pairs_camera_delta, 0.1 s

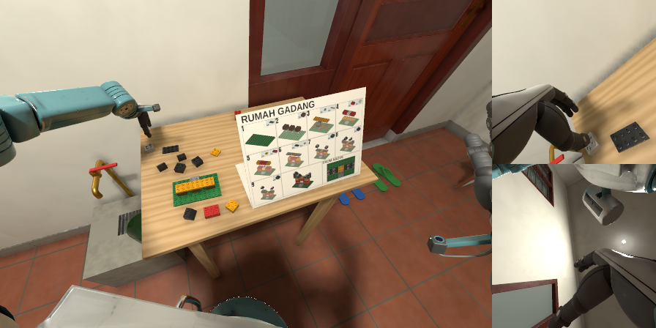R 288 -43 231, -6 -96 28, -61 -18 -77, 96, tips 15 -12 123, 21 106 124, 4 106 125. L -369 -131 730, 0 62 78, 39 72 -57, 46, tips 15 -16 124, 21 -77 126, 4 -78 126. Base. Head 10 52. Camera 585, 0 -62 -78

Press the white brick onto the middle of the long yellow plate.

R: position x=+0 y=+0 z=+0 index index_x=+0 index_y=+0 index_z=+0 middle middle_x=+0 middle_y=+0 middle_z=+0 | L: position x=-18 y=+20 z=-7 rotation rx=+0.0 ry=-4.0 rz=-5.1 grip=-1 thumb thumb_x=+0 thumb_y=+0 thumb_z=+0 index index_x=+0 index_y=+0 index_z=+1 middle middle_x=+0 middle_y=+0 middle_z=+0 | base forward=+0 left=+0 turn_left=+0.0
